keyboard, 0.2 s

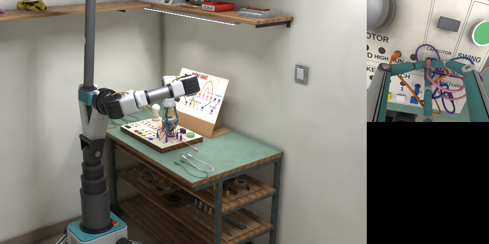R -86 1045 2758, 0 100 -1, 34 0 -94, 6, tips 0 -10 199, 9 7 200, -6 3 199. Base. Camera 1935, 0 34 94, 100 0 0

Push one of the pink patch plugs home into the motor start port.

> d1 r4 w3 x6
